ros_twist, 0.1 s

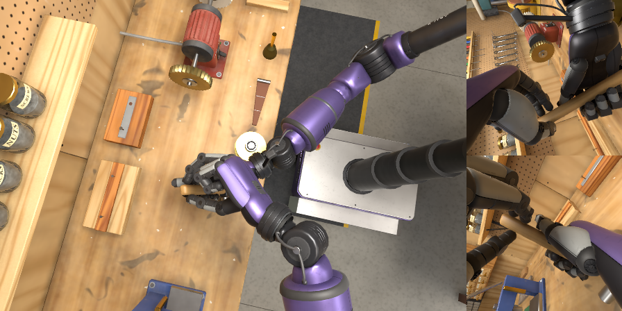R 776 371 145, 20 98 9, 95 -17 -27, 0, tips 114 167 138, 39 91 140, 9 85 130, -21 81 120, -52 93 139. L 801 281 261, 84 27 -48, -30 95 2, 27, tips 26 -52 217, 41 -105 219, 11 -105 218, -18 -75 98, -39 -73 89. Camera 688 295 1077, 3 -15 -99, -98 -21 0

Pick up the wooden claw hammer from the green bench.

right_twist: {linear: {x: 0.000, y: 0.000, z: 0.000}, angular: {x: 0.00, y: 0.00, z: 0.00}}
right_gripper: {position: 0.000}
right_thumb: {thumb_x: 0.000, thumb_y: 0.000, thumb_z: 0.000}
right_index: {index_x: 0.000, index_y: 0.000, index_z: 0.000}
right_middle: {middle_x: 0.000, middle_y: -0.006, middle_z: -0.010}
right_ring: {ring_x: 0.000, ring_y: 0.000, ring_z: 0.000}
right_little: {little_x: 0.000, little_y: 0.000, little_z: 0.000}
left_twist: {linear: {x: 0.000, y: 0.003, z: -0.003}, angular: {x: 0.00, y: 0.00, z: 0.00}}
left_gripper: {position: 0.031}
left_thumb: {thumb_x: 0.007, thumb_y: 0.016, thumb_z: 0.008}
left_index: {index_x: 0.000, index_y: -0.020, index_z: 0.000}
left_middle: {middle_x: -0.001, middle_y: -0.020, middle_z: 0.001}
left_ring: {ring_x: 0.000, ring_y: 0.000, ring_z: 0.000}
left_little: {little_x: 0.000, little_y: 0.000, little_z: 0.000}
